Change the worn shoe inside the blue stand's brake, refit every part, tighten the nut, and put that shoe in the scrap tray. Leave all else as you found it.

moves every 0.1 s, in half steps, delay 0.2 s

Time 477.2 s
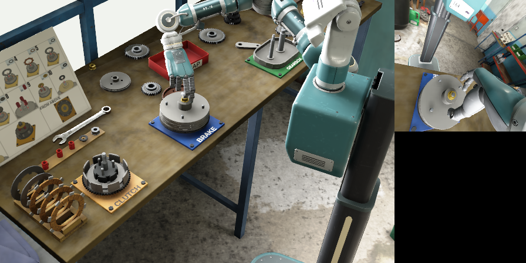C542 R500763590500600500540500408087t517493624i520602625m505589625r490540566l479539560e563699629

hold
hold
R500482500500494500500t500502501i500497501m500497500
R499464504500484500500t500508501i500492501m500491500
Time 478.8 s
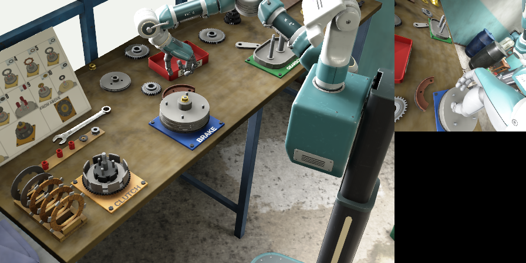C542 R496759611500600499594500533030t515521624i524566626m506566626r490540566l479539560e549692615

R492514543502408500500t501518495i499489497m500490496r500500498l500500498
R492516543500410500500t500503500i499500500m501500500r500499500l500499500
R492518541500410500500i500503501m500503501r500500501l500500501
R494522540500410500500t500503500i500501500m500501500r500500501l501500500
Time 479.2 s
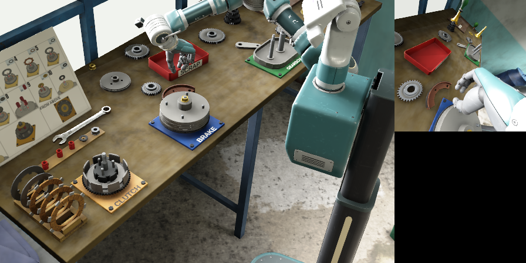C542 R494763620500600500556500583010t516534622i523559624m506559623r490540565l479539559e556690620

R494526540500408500500t500499501i501502501m500502501l500501500e563518551
R494532540502410500500i500501500e568538558
R495548538502420500500e563546553
R496560530500434500500i500501500m500501500e551552542
